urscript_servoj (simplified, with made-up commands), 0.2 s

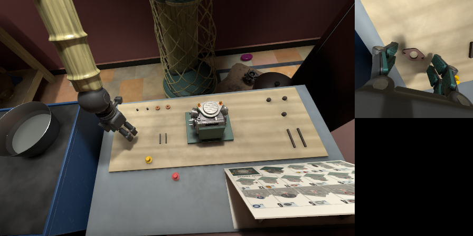R joints 124 28 -12 92 -9 -28 31, 707 -569 55, 0 0 -100, 79 61 0, 79. Torso joints 742. Camera 1079 -404 670, -48 9 -87, 36 93 -10
servoj([2.1618, 0.4830, -0.2126, 1.6088, -0.1648, -0.4808, 0.5453])
rq_move(75)
set_torso([0.742])

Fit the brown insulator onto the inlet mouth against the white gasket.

servoj([2.1533, 0.4853, -0.2098, 1.6032, -0.1635, -0.4790, 0.5450])
